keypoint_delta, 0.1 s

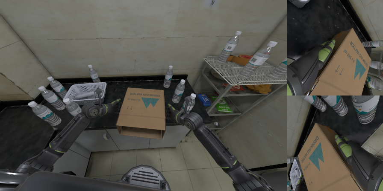R 105 525 361, -89 29 36, 45 69 56, 29, tips 55 104 74, 27 143 97, 4 153 102, -17 144 98, -40 123 85. L -114 519 387, 94 29 16, 32 -68 -66, 30, tips 55 -104 74, 27 -143 97, 4 -154 102, -17 -145 97, -40 -123 85. Base. Head 7 47. Camera 1435, 0 73 69, 100 0 0

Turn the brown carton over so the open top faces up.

R498517482503495511501477516t500500500i499499501m500500500r500500500l500500500 L497517482500495511504477515t500500500i500500500m500500500r500501500l500500500 B500500500 E499500
